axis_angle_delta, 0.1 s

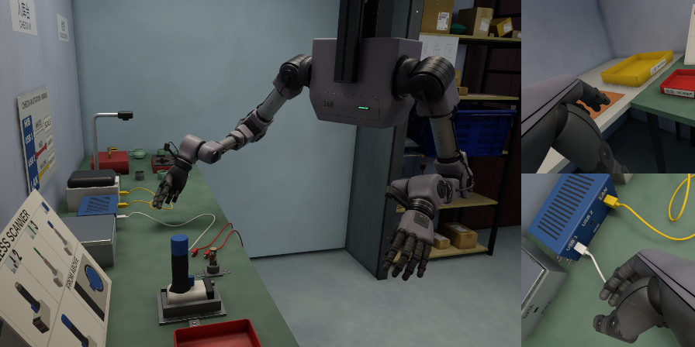R 448 -459 102, 72 46 -52, -4 -72 -69, 21, tips 15 29 124, 22 65 126, 5 65 125, -11 40 66, -27 37 59. L 378 308 140, 42 -20 -88, -84 -46 -30, 96, tips 15 12 123, 26 -105 124, 5 -106 125, -16 -106 122, -40 -102 103. Base. Camera 1193 627 569, -73 -63 -27, -66 75 3

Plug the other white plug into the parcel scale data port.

right position: 0.0 1.9 -0.3; rotation: -0.87 -0.17 0.46 9.7; gripper: 2.1; thumb: 0.0 0.0 0.0; index: 0.0 0.0 0.0; middle: 0.0 0.0 0.0; ring: 0.0 0.0 -0.1; little: 0.0 0.0 0.0
left position: 0.0 0.0 0.0; rotation: -0.83 -0.23 -0.50 0.1; thumb: 0.0 0.0 0.0
base: 0.0 0.0 0.0
